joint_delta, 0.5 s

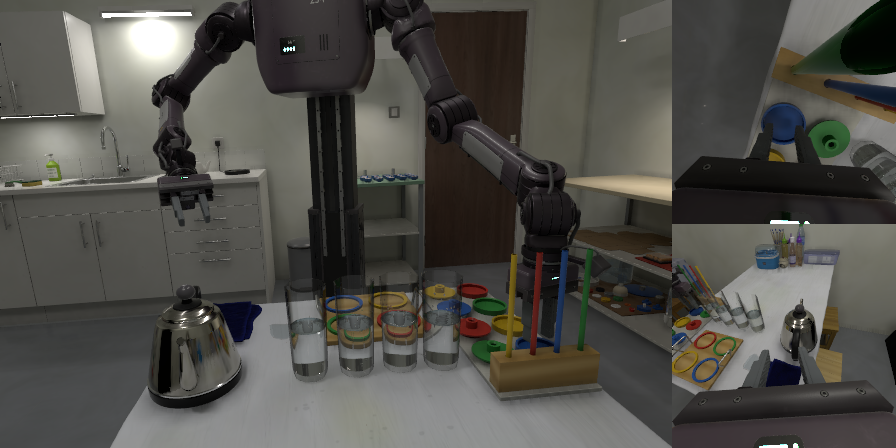R joints -32 56 -16 115 -8 -2 33, 397 -188 240, 65 54 -53, 64 -77 0, 40. L joints 13 21 21 46 -33 -63 37, 437 473 48, 1 0 -100, 54 -84 1, 30. Torso joints 933. Base. Camera 1125 280 395, -95 -22 -22, -21 98 -4

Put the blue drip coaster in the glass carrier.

R500501500501499499500500 L527507472427537546473522 B500500500
